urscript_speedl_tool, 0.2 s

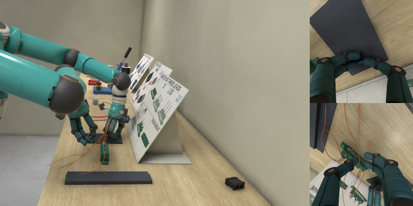R -195 376 1003, 39 92 -3, -75 34 57, 12, tips 0 -15 146, 12 14 147, -12 14 146. L -129 427 1182, -7 100 -3, 39 5 92, 7, tips 0 13 129, 12 -10 130, -12 -12 131. Base. Camera 435, 2 22 98, 100 -9 0

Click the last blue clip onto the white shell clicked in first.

speedl(in_tool([0.000, 0.000, 0.000, 0.00, 0.00, 0.00]), a=5) # right
rq_move(230) # right
set_thumb([0.000, 0.000, 0.000]) # right
set_index([0.000, 0.000, 0.000]) # right
set_middle([0.000, 0.000, 0.000]) # right
speedl(in_tool([0.001, -0.003, -0.001, 0.00, 0.00, 0.00]), a=5) # left
rq_move(241) # left
set_thumb([0.000, 0.009, -0.002]) # left
set_index([0.000, 0.013, 0.000]) # left
set_middle([0.000, -0.013, 0.005]) # left
set_base([0.000, 0.000, 0.00])
